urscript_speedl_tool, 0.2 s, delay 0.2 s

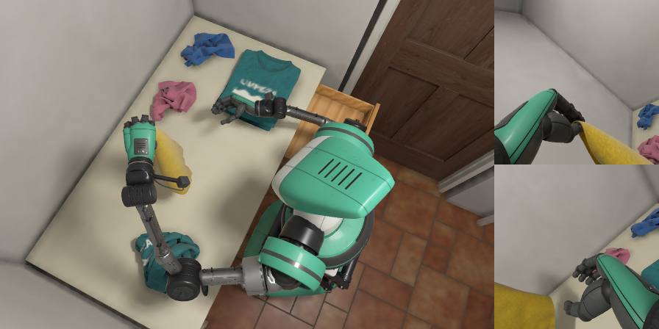R -82 1167 635, -82 16 -56, -56 1 83, 45, tips 15 17 125, 21 77 126, 4 77 125, -13 77 121, -28 79 110. L -250 869 440, -19 69 70, -8 70 -71, 0, tips 16 -41 125, 22 -52 126, 6 -48 126, -13 -47 121, -28 -49 109. Base. Camera 2187, 2 93 35, 100 -2 0

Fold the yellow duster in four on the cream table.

speedl(in_tool([0.000, 0.000, 0.000, 0.00, 0.00, 0.00]), a=5) # right
rq_move(134) # right
set_thumb([0.000, 0.000, 0.000]) # right
set_index([0.000, 0.000, 0.000]) # right
set_middle([0.000, 0.000, 0.000]) # right
set_ring([0.000, 0.000, 0.000]) # right
set_little([0.000, 0.000, 0.000]) # right
speedl(in_tool([0.000, 0.000, 0.000, 0.00, 0.00, 0.00]), a=5) # left
rq_move(254) # left
set_thumb([0.000, 0.000, 0.000]) # left
set_index([0.000, 0.000, 0.000]) # left
set_middle([0.000, 0.000, 0.000]) # left
set_ring([0.000, 0.000, 0.000]) # left
set_little([0.000, 0.000, 0.000]) # left
set_base([0.000, 0.000, 0.00])
